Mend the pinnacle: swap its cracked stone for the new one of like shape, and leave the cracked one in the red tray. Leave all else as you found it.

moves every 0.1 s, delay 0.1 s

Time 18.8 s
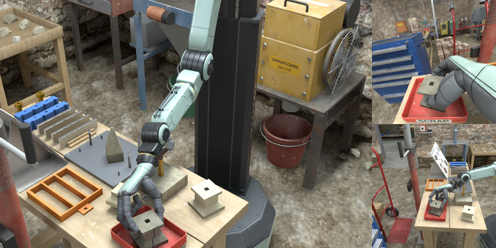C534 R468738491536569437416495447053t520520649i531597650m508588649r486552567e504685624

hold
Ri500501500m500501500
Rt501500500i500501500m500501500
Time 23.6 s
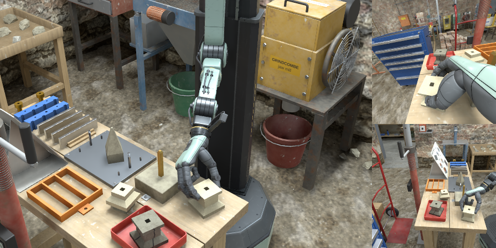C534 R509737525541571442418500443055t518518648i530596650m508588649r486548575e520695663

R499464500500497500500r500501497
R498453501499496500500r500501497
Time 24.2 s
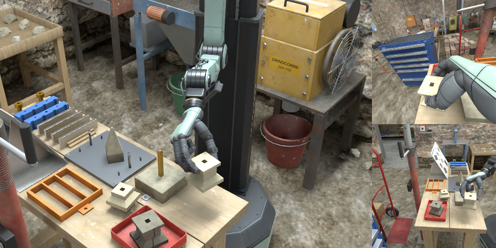C534 R506711527545571446423500436055t518518648i531596650m508588650r486550569e519695661

R465470522500494500500t506540490r500502498
R460477525500494499500
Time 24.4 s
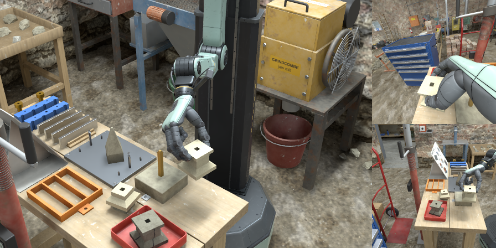C534 R500703531548571448426500433055t518518648i531596650m508588650r486550568e519695660

R458482526500495499500
R457486527500495500500
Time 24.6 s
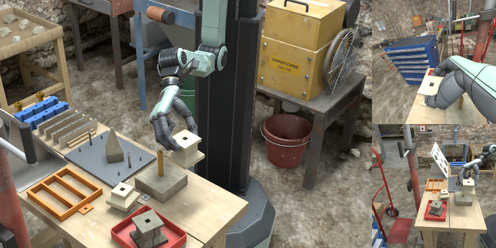C534 R491699536550570450429501429055t519518648i531596650m508588650r486552567e518695660

R457489526500495500500
R466497521500495500500
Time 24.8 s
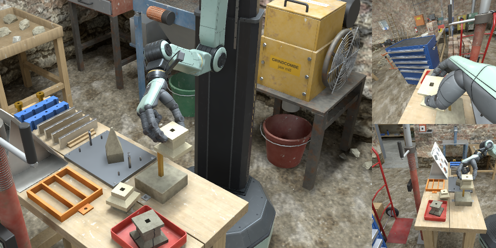C534 R482696542552571452432500427055t519518648i531596650m508588650r486552567e516694658

R479510513500496500500
R491513506500498500500
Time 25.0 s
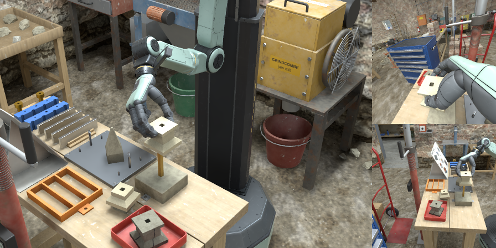C534 R475696547554570454435500424055t519518649i531596650m508588650r486552567e514694657

R497507502
R500501500
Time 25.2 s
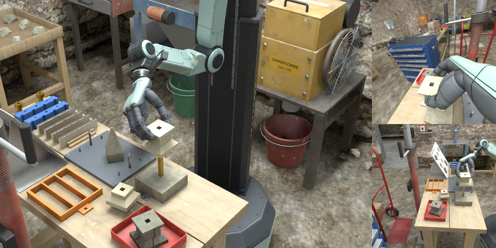C534 R474699547555570454436500423055t519518649i531596650m508588650r486552567e514694657

hold
hold
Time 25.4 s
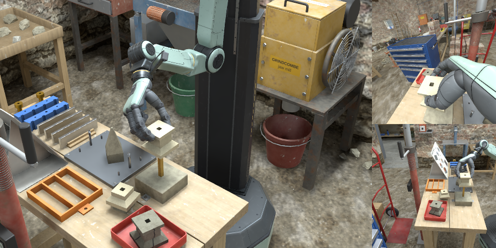C534 R474700547555570455436500423055t519518649i531596650m508588650r486552567e514694657

R500499501
R500502500499500501500
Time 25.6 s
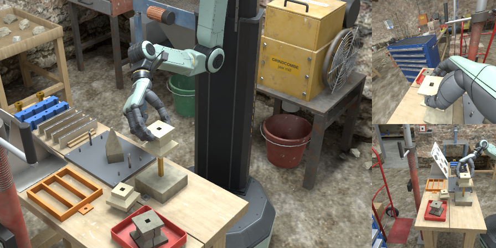C534 R474700547554570454436500424055t519518649i531596650m508588650r486552567e514694657

R500504500
R500504501499500501500
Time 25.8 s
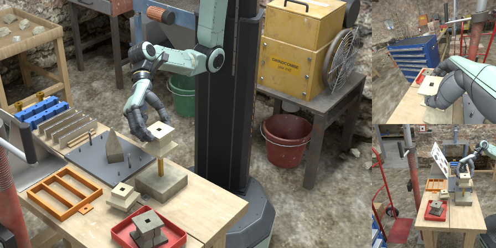C534 R474701547554571454436499423055t519518649i531596650m508588650r486552567e515694658

R500504501
R500504501
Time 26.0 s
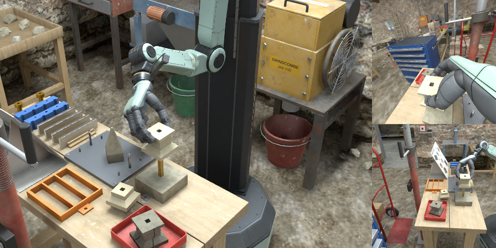C534 R474702547553571454436498423055t519518649i531596650m508588650r486552567e515694658

R500504500
R500504500
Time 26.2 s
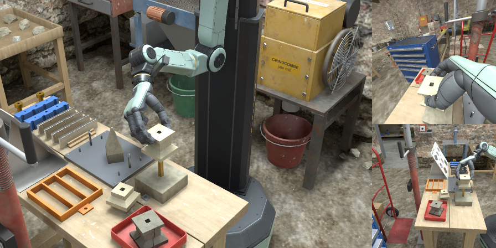C534 R474703547553571454436498423055t519518649i531596650m508588650r486552567e516694659

R500504501
R500502501
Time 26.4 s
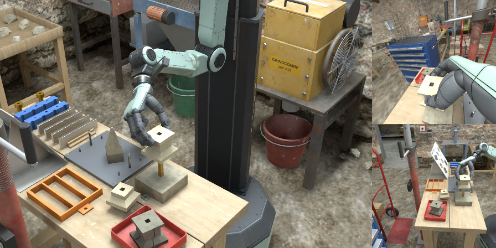C534 R474704547553571454436498423055t519518649i531596650m508588650r486552567e516694659

hold
hold
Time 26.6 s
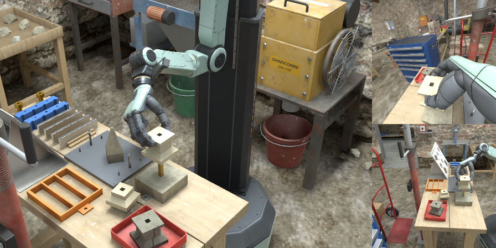C534 R474705547553571454436498423055t519518649i531596650m508588650r486552567e516694659

R499511501
R499523501
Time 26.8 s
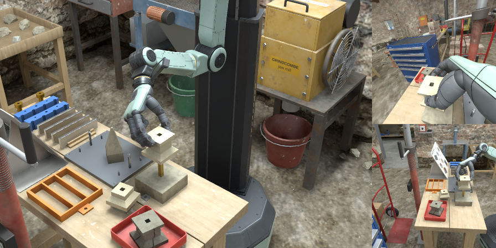C534 R474705547553571453436498423055t519518649i531596650m508588650r486552567e516694659

R500531501
R500532500
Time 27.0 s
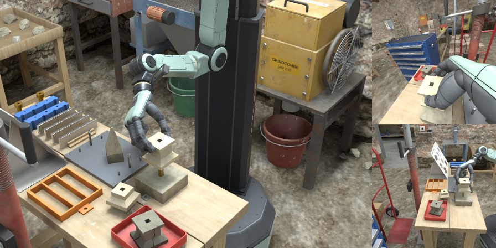C534 R474712547553571454436498423055t519518649i531596650m508588650r486552567e517695660

R500530501
R500525501
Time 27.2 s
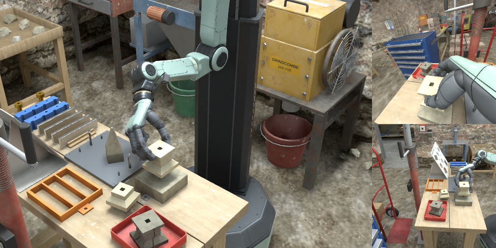C534 R474719547554571454436498423055t519518649i531596650m508588650r486552567e518695661

R500517501
R500511501
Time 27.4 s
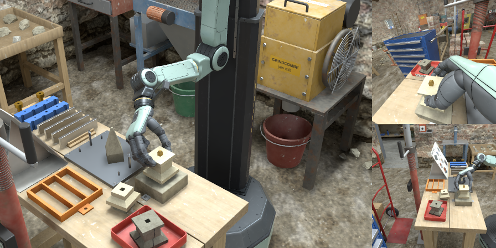C534 R474725547554570454436498423055t519518649i531596650m508588650r486552567e518695662

R500505501
hold
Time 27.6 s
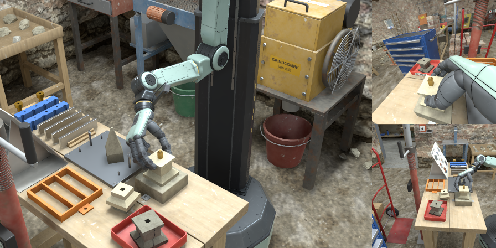C534 R474727547554570453436498423055t520518649i531596650m508588649r486552567e519695662

hold
R500501500t503531494i499483498m500486496
R500500500t501511499i500494500m500495499
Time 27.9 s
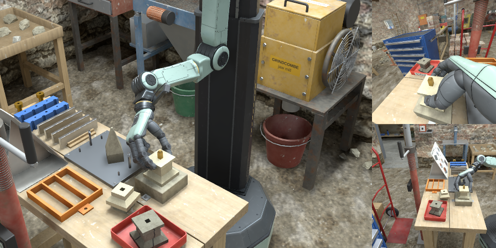C534 R474727547553571453436498423055t520518649i531596650m508588650r486552567e519695662

Rt499500500i500501500m500501500
Rt500499500
Ri500501500m500501500
Rt500500499i500501500
